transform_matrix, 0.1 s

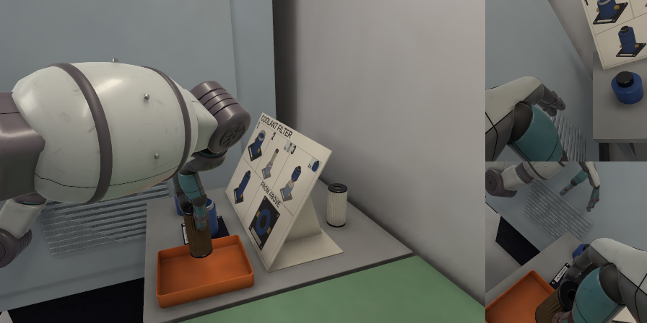R 615 -521 158, 0 0 -100, 25 97 0, 38, tips 21 28 153, 30 88 155, 5 86 154. L 642 -74 161, 0 0 -100, -100 0 0, 119, tips 21 14 152, 30 -130 154, 6 -130 154. Base. Camera 332 -1002 481, 62 70 -36, 73 -68 -7
right matrix: -0.969 0.248 0.002 0.615 0.248 0.969 0.000 -0.521 -0.002 0.001 -1.000 0.158; gripper: 0.038; thumb: 0.021 0.028 0.153; index: 0.030 0.088 0.155; middle: 0.005 0.086 0.154
left matrix: 0.000 -1.000 0.002 0.642 -1.000 0.000 0.000 -0.074 0.000 -0.002 -1.000 0.161; gripper: 0.119; thumb: 0.021 0.014 0.152; index: 0.030 -0.130 0.154; middle: 0.006 -0.130 0.154
base: 0.000 0.000 0.000

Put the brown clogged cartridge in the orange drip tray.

right matrix: -0.965 0.264 0.002 0.615 0.264 0.965 0.001 -0.520 -0.002 0.002 -1.000 0.148; gripper: 0.024; thumb: 0.023 0.050 0.148; index: 0.029 0.071 0.151; middle: 0.006 0.081 0.152
left matrix: 0.000 -1.000 0.002 0.643 -1.000 0.000 0.000 -0.073 0.000 -0.002 -1.000 0.161
